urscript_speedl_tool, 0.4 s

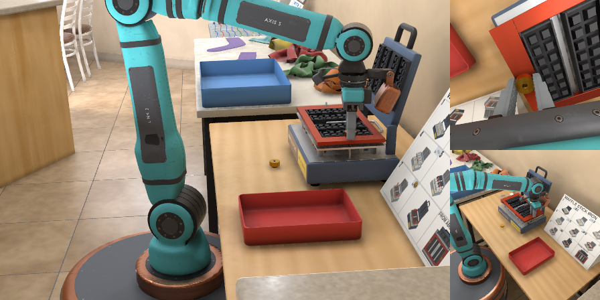R 295 499 1429, 0 100 0, 13 0 99, 26. Camera 639, -1 35 94, 100 3 0

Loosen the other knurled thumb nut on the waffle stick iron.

speedl(in_tool([0.000, -0.001, 0.000, 0.00, -0.02, -2.00]), a=5)
rq_move(254)
